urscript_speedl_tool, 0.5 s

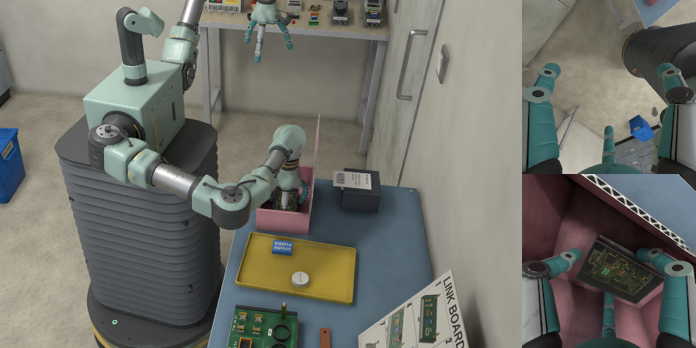R 101 1031 1161, 0 100 0, 13 0 99, 88, tips 0 -52 146, 45 26 147, -45 26 147. L 31 703 1544, 0 100 0, -28 0 -96, 142, tips 0 82 147, 71 -41 147, -71 -41 147. Base. Camera 1055, 2 62 78, 100 -3 0

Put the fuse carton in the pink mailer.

speedl(in_tool([0.023, -0.004, -0.154, -0.02, 0.00, 0.00]), a=5) # right
rq_move(96) # right
set_thumb([0.000, 0.000, 0.000]) # right
set_index([0.000, 0.000, 0.000]) # right
set_middle([0.000, 0.000, 0.000]) # right
speedl(in_tool([0.000, 0.000, 0.000, 0.00, 0.00, 0.00]), a=5) # left
rq_move(0) # left
set_thumb([0.000, 0.000, 0.000]) # left
set_index([0.000, 0.000, 0.000]) # left
set_middle([0.000, 0.000, 0.000]) # left
set_base([0.000, 0.000, 0.000])
